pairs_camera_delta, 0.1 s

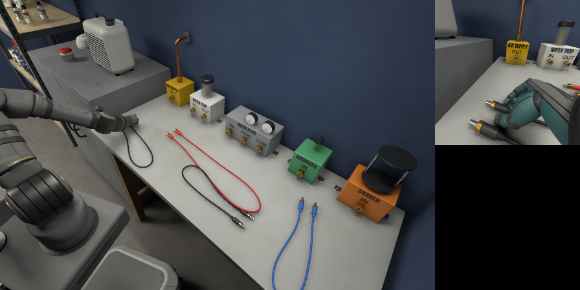R -393 -93 1007, -41 20 89, 80 -39 45, 14, tips 13 20 105, 13 58 105, 5 36 63. Base. Camera 651, 3 -72 -69

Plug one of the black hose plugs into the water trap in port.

position x=+0 y=+1 z=+1 rotation rx=-0.1 ry=+0.1 rz=-0.1 grip=-8 thumb thumb_x=-1 thumb_y=+7 thumb_z=+0 index index_x=+0 index_y=-5 index_z=+0 middle middle_x=+0 middle_y=+0 middle_z=+0
